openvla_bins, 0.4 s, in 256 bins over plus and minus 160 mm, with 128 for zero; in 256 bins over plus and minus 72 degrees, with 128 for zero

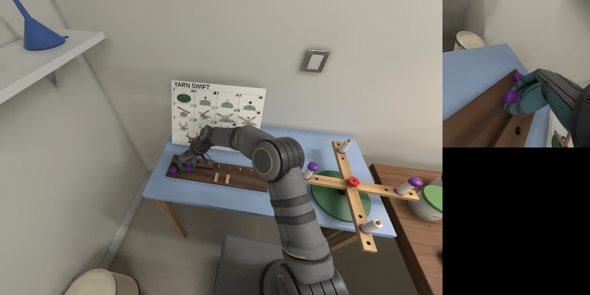R -146 90 782, 0 65 76, -100 1 -1, 24, tips 13 20 104, 18 57 105, 3 58 105. Base. Camera 682, 0 -65 -76

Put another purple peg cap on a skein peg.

164 95 92 128 135 136 30 128 129 128 128 127 128 128 127 128 128 128 128
